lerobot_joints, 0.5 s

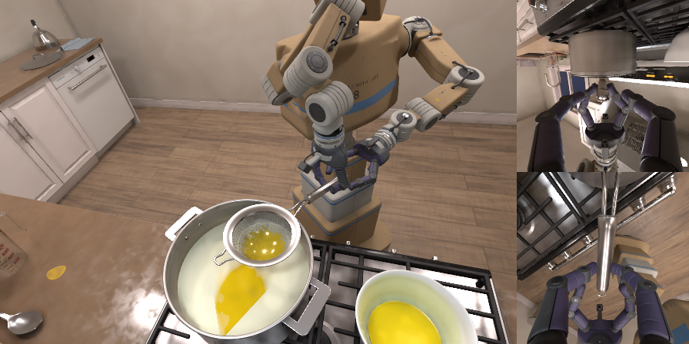R joints 146 -16 127 102 66 47 3, 372 -357 1100, -1 5 -100, -99 -16 0, 14, tips 0 -14 145, 0 16 146. L joints 79 -13 -89 76 -6 -10 -11, 364 -313 1097, 16 -98 -14, 99 16 -1, 56, tips 0 36 146, 0 -36 146. Torso joints 490. Camera 751 -678 1631, -68 26 -69, 47 87 -13
{"right_j1.pos": 146.2, "right_j2.pos": -15.8, "right_j3.pos": 126.6, "right_j4.pos": 102.0, "right_j5.pos": 65.7, "right_j6.pos": 47.2, "right_j7.pos": 3.1, "right_grip.pos": 11, "right_thumb_x.pos": 0.0, "right_thumb_y.pos": -14.0, "right_thumb_z.pos": 144.8, "right_index_x.pos": 0.0, "right_index_y.pos": 16.1, "right_index_z.pos": 145.6, "left_j1.pos": 78.8, "left_j2.pos": -13.1, "left_j3.pos": -89.3, "left_j4.pos": 76.5, "left_j5.pos": -6.5, "left_j6.pos": -10.1, "left_j7.pos": -11.4, "left_grip.pos": 44, "left_thumb_x.pos": 0.0, "left_thumb_y.pos": 36.5, "left_thumb_z.pos": 145.8, "left_index_x.pos": 0.0, "left_index_y.pos": -35.7, "left_index_z.pos": 146.3, "t1.pos": 489.8}

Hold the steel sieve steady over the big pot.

{"right_j1.pos": 146.2, "right_j2.pos": -15.7, "right_j3.pos": 126.6, "right_j4.pos": 102.0, "right_j5.pos": 65.8, "right_j6.pos": 47.1, "right_j7.pos": 3.1, "right_grip.pos": 0, "right_thumb_x.pos": 0.0, "right_thumb_y.pos": 15.1, "right_thumb_z.pos": 128.1, "right_index_x.pos": 0.0, "right_index_y.pos": -26.7, "right_index_z.pos": 117.0, "left_j1.pos": 78.6, "left_j2.pos": -15.7, "left_j3.pos": -89.4, "left_j4.pos": 72.7, "left_j5.pos": -6.3, "left_j6.pos": -9.1, "left_j7.pos": -11.8, "left_grip.pos": 44, "left_thumb_x.pos": 0.0, "left_thumb_y.pos": 36.0, "left_thumb_z.pos": 146.3, "left_index_x.pos": 0.0, "left_index_y.pos": -35.8, "left_index_z.pos": 146.2, "t1.pos": 489.8}
